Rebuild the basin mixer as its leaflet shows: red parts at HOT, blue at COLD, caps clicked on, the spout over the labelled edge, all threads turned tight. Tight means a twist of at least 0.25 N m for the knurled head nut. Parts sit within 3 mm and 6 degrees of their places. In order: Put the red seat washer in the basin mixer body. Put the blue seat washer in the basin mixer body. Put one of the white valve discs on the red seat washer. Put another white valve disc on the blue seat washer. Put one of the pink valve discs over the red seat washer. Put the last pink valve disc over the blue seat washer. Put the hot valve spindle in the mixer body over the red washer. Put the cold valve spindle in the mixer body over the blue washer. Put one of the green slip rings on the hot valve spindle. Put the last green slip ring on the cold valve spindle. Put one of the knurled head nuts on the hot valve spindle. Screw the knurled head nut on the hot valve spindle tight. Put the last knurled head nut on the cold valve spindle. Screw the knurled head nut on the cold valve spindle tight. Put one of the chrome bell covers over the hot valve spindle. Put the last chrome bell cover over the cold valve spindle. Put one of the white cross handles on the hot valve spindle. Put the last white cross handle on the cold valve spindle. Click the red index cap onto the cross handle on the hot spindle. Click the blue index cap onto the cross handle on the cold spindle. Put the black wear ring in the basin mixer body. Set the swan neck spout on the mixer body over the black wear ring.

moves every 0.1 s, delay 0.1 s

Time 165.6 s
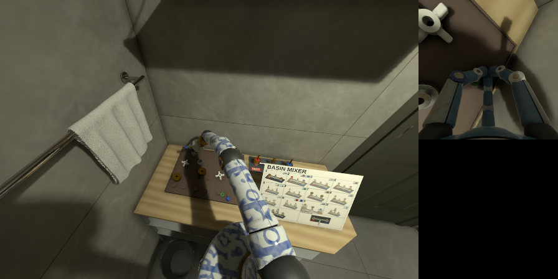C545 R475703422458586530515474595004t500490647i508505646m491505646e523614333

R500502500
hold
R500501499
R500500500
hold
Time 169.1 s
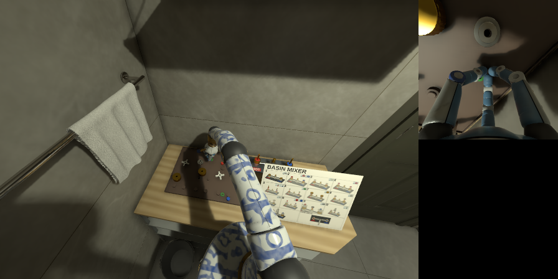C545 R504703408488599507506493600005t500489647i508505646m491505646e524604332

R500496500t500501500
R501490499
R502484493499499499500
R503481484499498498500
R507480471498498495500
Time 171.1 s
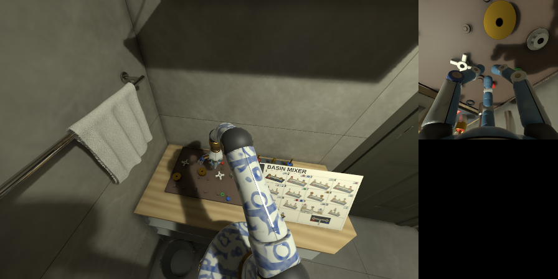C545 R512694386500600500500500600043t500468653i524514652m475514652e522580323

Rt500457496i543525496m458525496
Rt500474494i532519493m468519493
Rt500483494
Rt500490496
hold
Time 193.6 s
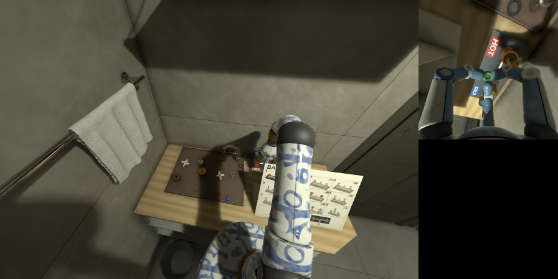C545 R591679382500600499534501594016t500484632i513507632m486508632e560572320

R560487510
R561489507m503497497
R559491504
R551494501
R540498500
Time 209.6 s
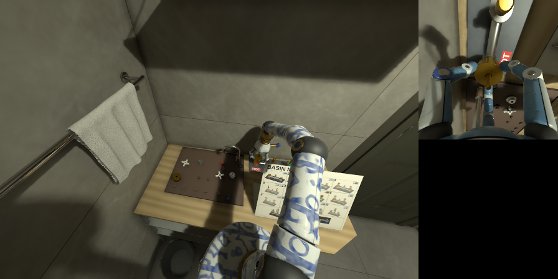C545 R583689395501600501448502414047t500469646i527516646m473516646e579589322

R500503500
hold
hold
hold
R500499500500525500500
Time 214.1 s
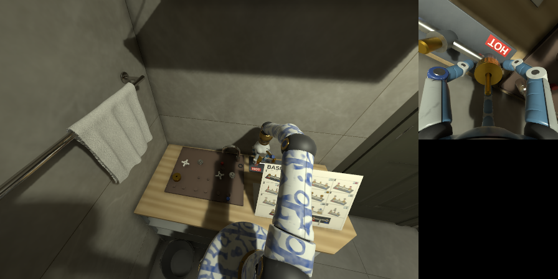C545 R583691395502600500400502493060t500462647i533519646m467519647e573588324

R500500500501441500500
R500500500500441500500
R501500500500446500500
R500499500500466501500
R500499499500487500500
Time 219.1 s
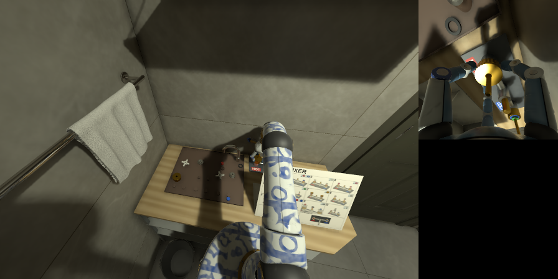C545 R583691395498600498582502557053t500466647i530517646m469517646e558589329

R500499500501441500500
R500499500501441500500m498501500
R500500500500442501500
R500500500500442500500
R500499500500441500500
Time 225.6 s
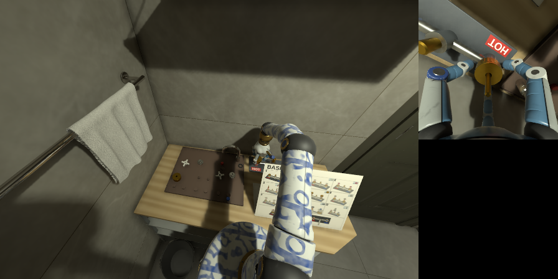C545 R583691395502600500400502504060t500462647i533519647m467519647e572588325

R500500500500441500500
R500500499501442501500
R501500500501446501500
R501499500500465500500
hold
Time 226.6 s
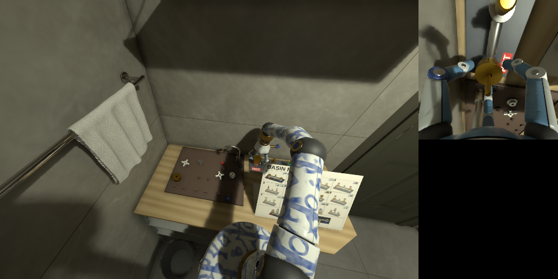C545 R583691395501600501448502415058t500464647i532518647m468518647e579590322

R500500500500516500500t500505500i496498500m504497500
R500500500500533500500t500505500i496498500m504497500
R499500500500549500500t500505500i500501500m500499500
R499500500500557500500t500505498i493496497m507495497
R499500500500558500500t500511496i484492494m515490494
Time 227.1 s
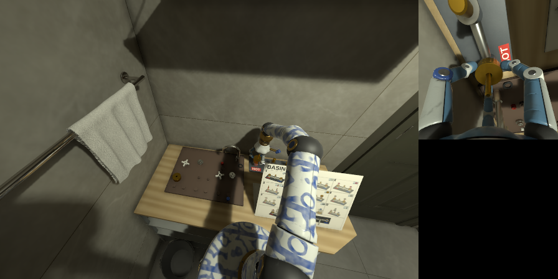C545 R583691395502600501406502466049t500469647i529517647m472517647e575588324

R500500500499559500500t500517493i478488491m521487491
R500500500499559500500m520489492
R499500500499558500500
R499500500499558500500m519489492
R499500500499559500500
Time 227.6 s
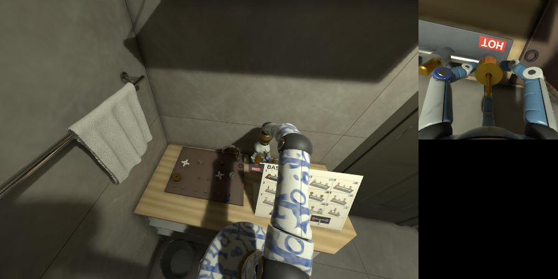C545 R583691395501600499426502567047t500469646i528515646m473516646e568588326

R499500500499559500500
R499500500499559499500
R499500500500558499500
R499500500500558500500
R499500501500559500500
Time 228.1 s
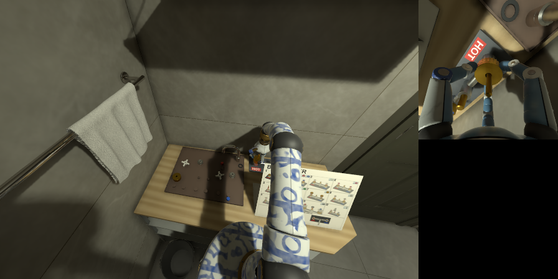C545 R583691395500600498514502599047t500469646i528515646m473515646e563588328

R499500501499559500500
R499500501499558500500
R499501500500558500500
R499501500500554500500
R500500501500535500500e490502502
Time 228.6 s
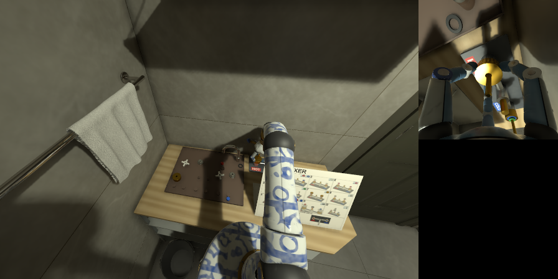C545 R583691395498600500594502535047t500470646i527516646m472515646e558589329

hold
R500500500500502500500
hold
Rt500512496i485492495m516492495
R500500500500499500500t500504499i495497499m506497499
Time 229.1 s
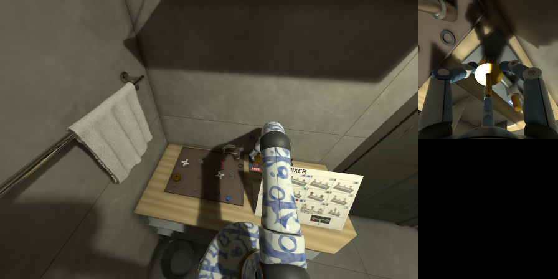C545 R583691395498600500599502514047t500470646i527516646m472515646e555589330

R500501500500498500500t500499500i501500500m499500500
R500501500500493500500t500499500i501500500m499500500
R500501500500484500500t500498500i501501500m499501500
R500500500500467500500t500498500i502501500m499501500
R500499500500451500500t500496500i503502500m497502500
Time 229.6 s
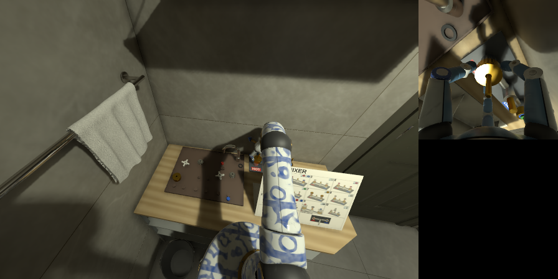C545 R583691395499600499592502540052t500466646i529517646m470516647e557589329

R500499500500443501500t500497500
R501500500501441501500i502501500m499501500
R500500500501441501500t500499500m500501500
R499499500501441500500t500499500m500501500
R500499500500442500500t500499500
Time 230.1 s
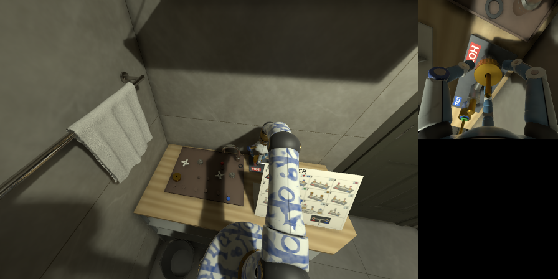C545 R583691395500600498509502600058t500463647i532519646m468518647e563588328

R500500500500442500500t500499500i501500500
R500500500500442500500
R500499500501442500500
R500499500501441500500
R501500500500441500500
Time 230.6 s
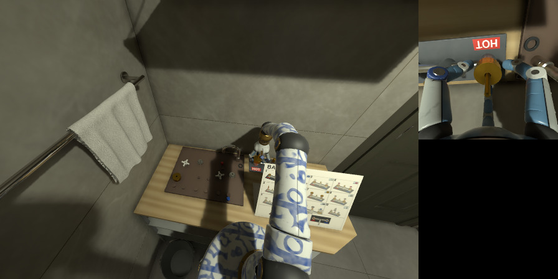C545 R583691395502600499416502555060t500462647i533519646m467519647e568588326

R501500500500442500500
R500500500500442500500
R500499500501441500500
R500499500501442501500
R500500499500442501500
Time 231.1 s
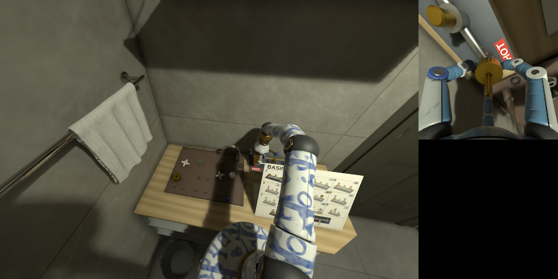C545 R583691395502600501408502461060t500462647i533519646m467519647e574588324

R500500499500446500500
R500499500501465500500
hold
R501500500500498500500
hold
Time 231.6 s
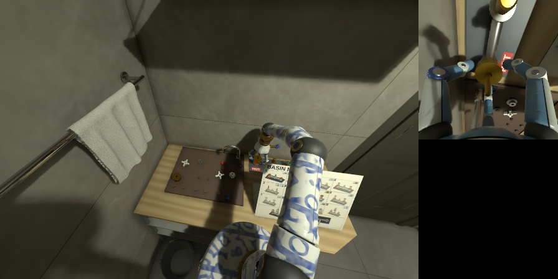C545 R583691395501600502449502414060t500462647i533519646m467519647e579589322

R500500500
Rt500503500i498499500m503499500
R500500500500501500500t500505500i496498500m505498500
R500500500500502500500t500505500i496498500m504497500
R500500500500507500500t500505500i496498500m504497500
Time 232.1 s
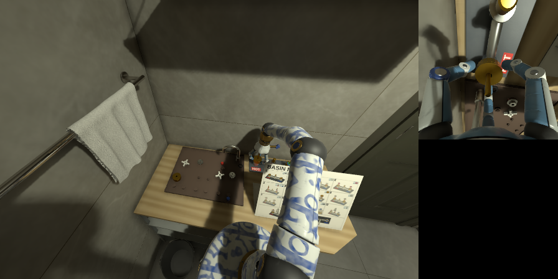C545 R583691395501600502448502415052t500467647i530517646m471517647e579590322

R500499500500516500500t500505500i496498500m500499500
R500500500500533500500t500501500i499500500m502499500
R499500500500549500500t500506498i491495498m510493497
R499500500499557500500t500512496i483491494m518489493
R500500500499559500500t500517494i478489491m521486490
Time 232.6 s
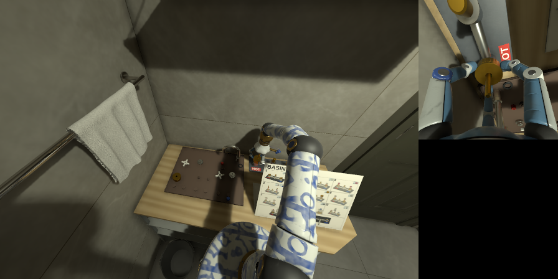C545 R583691395502600501406502466048t500469647i529515647m473517647e575588324

R500500500499559500500i479490491
R500500500499559500500t500516494
R499500500499558500500
R499500500500558499500m519487491
R499500500500559499500
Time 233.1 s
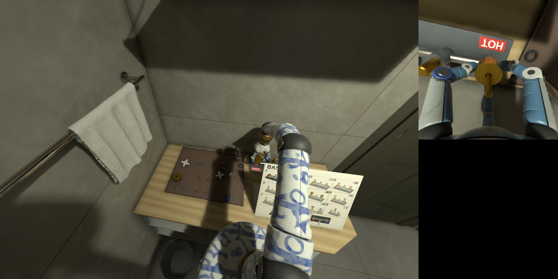C545 R583691395501600499419502559047t500469646i528515646m473516646e569588326

R500500500499559500500
R500500500499559500500
R499500500500558500500
R499500500500558500500
R499500500499558500500
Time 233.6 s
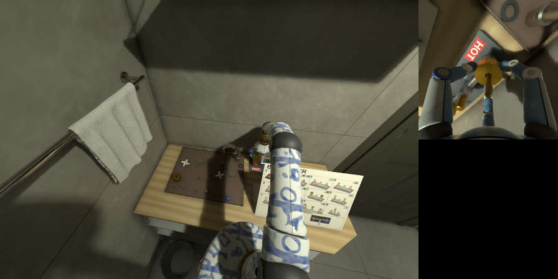C545 R583691395500600498525502597047t500469646i527515646m473516646e562589328

R500500500499559500500
R500500500500559500500
R500500500500558500500
R500500500500554500500
R499500500500535500500
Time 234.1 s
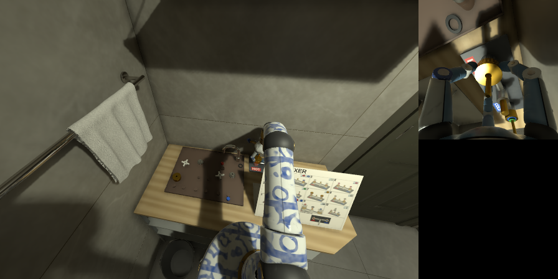C545 R583691395498600500596502526047t500469646i527515646m473516646e556589330

hold
R500500500500502500500
hold
hold
R499500500500503500500
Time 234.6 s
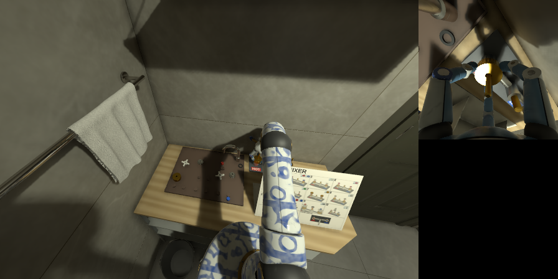C545 R583691395498600500599502515047t500469646i527515646m473516646e556589330

R499500500500505500500
R500500500500506500500i480491492m519486491
R500500500500506500500
R500500500500504500500
hold
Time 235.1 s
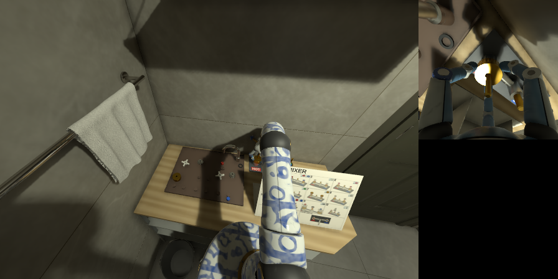C545 R583691395498600500600502506047t500469646i527515646m473516646e555589330

hold
Rt500508498i490495497m510493497
R499500500500499500500t500500501i499500500m501500500
R500500500500494500500t500499500i501500500m499500500
R500501500500486500500t500499500i501501500m499500500
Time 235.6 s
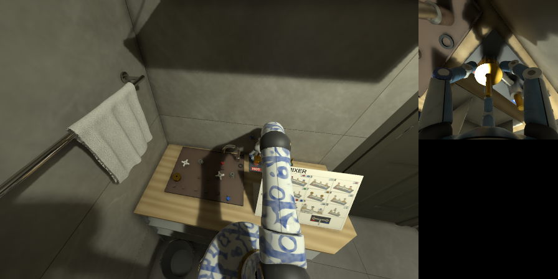C545 R583691395498600500600502509050t500468647i528517646m471517647e555589330

R500501500500471500500t500498499i501500500m499501500
R500500500500456501500t500497500i502501500m499501500
R500499500500449501500t500495500i504502500m497502500
R501499500501448500500m497502500
R500499501501448500500i502501500
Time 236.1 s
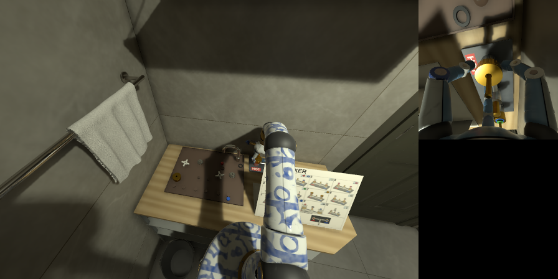C545 R583691395499600499566502575058t500463647i532519647m468519647e560589329

R500499500500447500500
R500500500500447500500
R500500500500448501500
R500500500500448500500
R500500500501448500500
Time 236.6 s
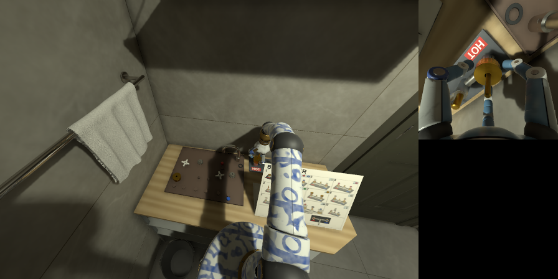C545 R583691395501600498475502597060t500462647i533519647m467519647e565589328

R500499500501448500500
R500499500500448500500
R500499500500447500500
R500500500500451501500
R500500500500469500500
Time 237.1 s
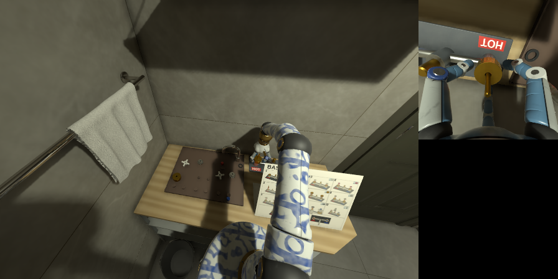C545 R583691395502600499410502543060t500462647i533519647m467519647e569588326

hold
hold
hold
Rt500503500i498499500m503498500
R500500499500502500500t500505500i496498500m504497500
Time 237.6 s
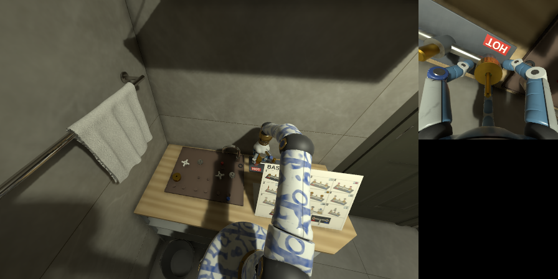C545 R583691395502600499403502526060t500462647i533519647m467519647e571588326

R500499499500507500500t500505500i496498500m505497500
R500499500500516500500t500505500i496498500m505497500
R500500500500533500500t500505500i496498500m505497500
R500500500500549500500t500501500i499499500m501499500
R500500500500557500500t500507498i491495497m508495497
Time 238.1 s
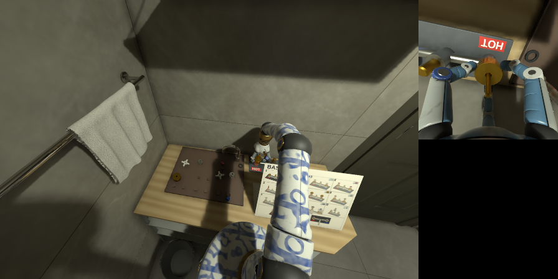C545 R583691395502600499419502558050t500468647i529516647m472517647e569588326

R499500500500559500500t500513495i483491493m516490493
R500500500499559500500t500518493i477490490m520487490
R500500500499559500500i478491491m519486491
R499500500500559500500
R499500500500557500500i477492491m517485492
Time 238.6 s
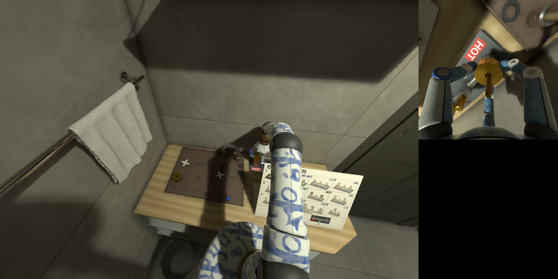C545 R583692395500600498523502597047t500469646i530513646m475518646e562589328

R500500500500490500500i476494491m515484492
Ri476499492m513478492
hold
Rt500516494i484493494m521484491
hold
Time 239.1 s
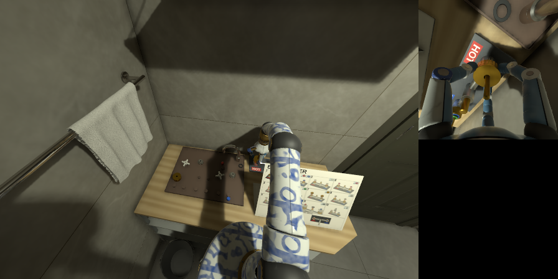C545 R583691395500600498515502599046t500469646i523515645m470516646e563589328

R504500499500502500500
R504500499500509500500
R504500499499518500500
R503500499499523500500
R503500499500522500500i481496493m519480490
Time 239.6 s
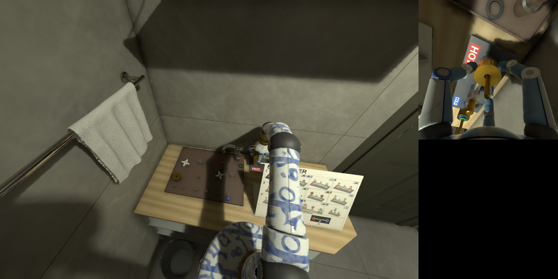C545 R583691395499600498536502593046t500469646i527511646m475520646e562589328

R502500499500514500500i478499492m516477490
Ri476501492m513475491
hold
Rt500517494i476503492m512474491
Rt500513496i483499495m512482494
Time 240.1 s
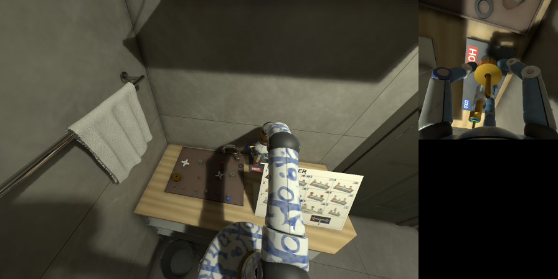C545 R583691395499600498546502589046t500469646i528511646m476520646e561589329

R501500499500500500500t500504499i494500499m504494499
R501500499500496500500t500499500i501500500m500501500
R501500499500493500500t500499500m499500500
R500500500500491500500t500498500i501501500m498500500
R500499500500492500500t500498500i501501500m497500500
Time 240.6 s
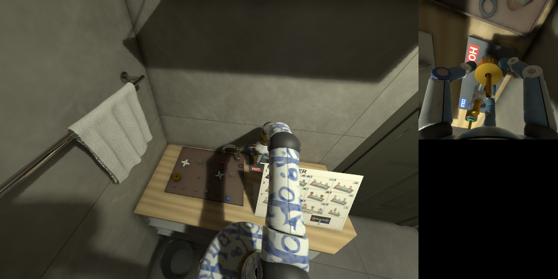C545 R583691395499600498539502592051t500467647i531512646m475522646e562589328

R500499500500494500500t500495500i503503500m495501500
Rt500496500i503505500m495499500
Ri501505500m495498500
Ri500504500
Ri499502500m498498500
